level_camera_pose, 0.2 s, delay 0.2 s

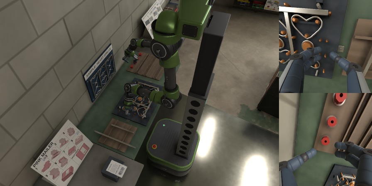R -129 1337 1510, 6 100 0, 100 -6 -3, 42, tips 0 -30 129, 12 29 131, -12 29 131. L -123 1348 953, 4 100 8, -41 9 -91, 21, tips 0 20 145, 12 -19 147, -12 -18 146. Base. Camera 2211, -3 76 65, 100 4 0
R468834628506600500600494497042t500500500i500500500m500500500 L469837488504600508459509409021t500500500i500500500m500500500 B500500500

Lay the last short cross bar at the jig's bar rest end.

L456837462503600508459508409021t500499500
